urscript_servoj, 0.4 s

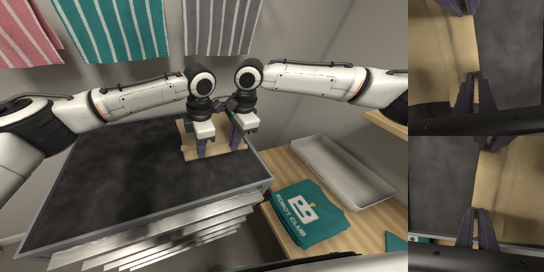R joints 97 38 -95 100 95 -88 -37, 466 -166 988, 0 -1 -100, 99 15 0, 9. L joints 88 4 -84 81 87 -96 -5, 448 -42 989, 0 0 -100, -99 -14 0, 9. Torso joints 402. Base. Head -8 45. Camera 150 -11 1374, 70 -10 -71, -14 -99 0
servoj([1.6895, 0.6686, -1.6632, 1.7434, 1.6544, -1.5433, -0.6494]) # right
rq_move(238) # right
servoj([1.5380, 0.0745, -1.4635, 1.4197, 1.5243, -1.6680, -0.0862]) # left
rq_move(238) # left
set_torso([0.402])
set_base([0.000, 0.000, 0.0000])
set_head([-0.1392, 0.7868])

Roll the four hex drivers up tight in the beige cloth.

servoj([1.6809, 0.6692, -1.6621, 1.7252, 1.6515, -1.5338, -0.6678]) # right
rq_move(236) # right
servoj([1.5339, 0.0724, -1.4675, 1.4058, 1.5138, -1.6604, -0.0931]) # left
rq_move(236) # left
set_base([0.000, 0.000, 0.0005])
set_head([-0.1392, 0.7839])
